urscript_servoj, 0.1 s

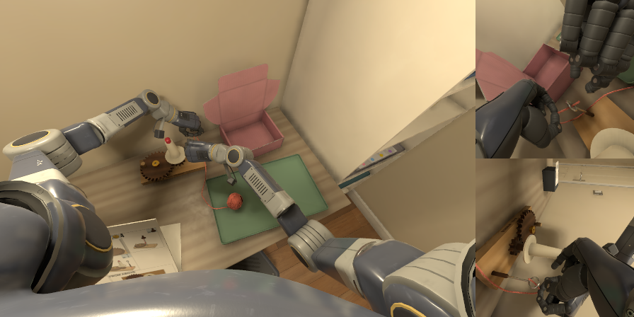R joints -28 22 -15 67 55 -35 -119, 481 216 180, 72 41 -57, -43 90 10, 11, tips 15 28 124, 15 65 125, 6 43 75, -10 40 66, -22 39 60. L joints 47 66 -99 53 115 -53 -85, 564 244 143, 9 3 -100, -26 97 0, 0, tips 18 -41 108, 19 -53 109, 7 -45 64, -10 -43 57, -21 -42 52. Torso joints 734. Base. Head 6 60. Camera 100 9 798, 49 5 -87, 11 -99 0
servoj([-0.4953, 0.3811, -0.2562, 1.1724, 0.9599, -0.6058, -2.0759]) # right
rq_move(226) # right
set_thumb([0.015, 0.028, 0.124]) # right
set_index([0.015, 0.065, 0.125]) # right
set_middle([0.006, 0.043, 0.075]) # right
set_ring([-0.010, 0.040, 0.066]) # right
set_little([-0.022, 0.039, 0.060]) # right
servoj([0.8135, 1.1562, -1.7357, 0.9278, 2.0003, -0.9268, -1.4852]) # left
rq_move(255) # left
set_thumb([0.018, -0.041, 0.108]) # left
set_index([0.019, -0.053, 0.109]) # left
set_middle([0.007, -0.045, 0.064]) # left
set_ring([-0.010, -0.043, 0.057]) # left
set_little([-0.021, -0.042, 0.052]) # left
set_torso([0.734])
set_base([0.000, 0.000, 0.0000])
set_head([0.1058, 1.0486])

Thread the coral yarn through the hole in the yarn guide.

servoj([-0.4952, 0.3813, -0.2561, 1.1748, 0.9568, -0.6074, -2.0723]) # right
set_ring([-0.011, 0.040, 0.066]) # right
set_little([-0.021, 0.039, 0.060]) # right
servoj([0.8403, 1.1508, -1.7616, 0.9725, 1.9914, -0.9025, -1.4687]) # left
rq_move(254) # left
set_thumb([0.018, -0.046, 0.105]) # left
set_index([0.020, -0.048, 0.106]) # left
set_middle([0.007, -0.045, 0.065]) # left
set_ring([-0.010, -0.042, 0.057]) # left
set_base([0.000, 0.000, -0.0002])
set_head([0.1047, 1.0486])
